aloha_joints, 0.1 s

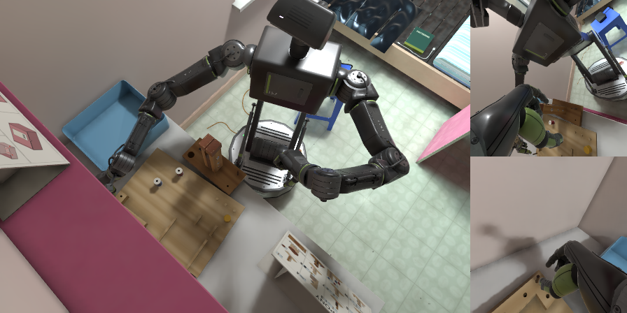R joints 60 50 -50 56 31 -64 94, 645 -555 111, 41 9 -91, 21 -98 -1, 13, tips 15 28 124, 15 67 126, 6 44 74, -10 40 66, -22 39 59. L joints 98 29 -66 82 133 -102 -92, 422 66 380, 16 -31 -94, 90 44 1, 46, tips 15 -5 124, 15 -88 125, 7 -43 74, -10 -40 66, -21 -39 59. Torso joints 405. Base. Camera 748 4 1261, -34 -11 -93, -31 95 1
[1.708, 0.511, -1.151, 1.424, 2.325, -1.778, -1.606, 0.48, 0.015, -0.005, 0.124, 0.015, -0.088, 0.125, 0.007, -0.043, 0.074, -0.010, -0.040, 0.066, -0.021, -0.039, 0.059, 1.040, 0.866, -0.879, 0.980, 0.539, -1.114, 1.641, 0.13, 0.015, 0.028, 0.124, 0.015, 0.067, 0.126, 0.006, 0.044, 0.074, -0.010, 0.040, 0.066, -0.022, 0.039, 0.059, 0.405, 0.000, 0.000, 0.000]

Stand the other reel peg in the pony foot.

[1.708, 0.511, -1.152, 1.423, 2.325, -1.778, -1.607, 0.48, 0.015, -0.004, 0.124, 0.015, -0.089, 0.125, 0.007, -0.043, 0.074, -0.010, -0.040, 0.066, -0.021, -0.039, 0.059, 1.045, 0.842, -0.883, 0.947, 0.529, -1.099, 1.641, 0.13, 0.015, 0.028, 0.124, 0.015, 0.067, 0.125, 0.006, 0.043, 0.074, -0.010, 0.040, 0.065, -0.021, 0.039, 0.058, 0.405, 0.000, 0.000, 0.000]
